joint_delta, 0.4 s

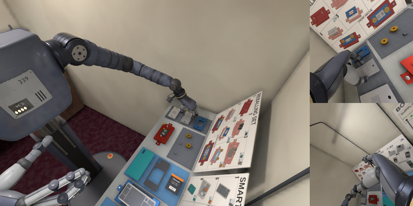R joints 20 41 -18 141 -126 43 -78, 431 -47 470, 3 100 0, 100 -3 -9, 96, tips 15 -12 123, 21 106 124, 4 106 125, -13 107 122, -28 104 102. L joints -5 54 -1 77 62 -40 -11, 469 546 28, 1 0 -100, -100 -5 0, 41, tips 15 -19 124, 24 -75 125, 6 -75 125, -10 -40 66, -21 -39 60. Torso joints 807. Camera 669 -42 739, -43 57 -70, 82 56 -5

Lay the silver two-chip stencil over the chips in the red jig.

R501499499500500500500500 L510490491482502509485499t500500500i500500500r500500500l500500500
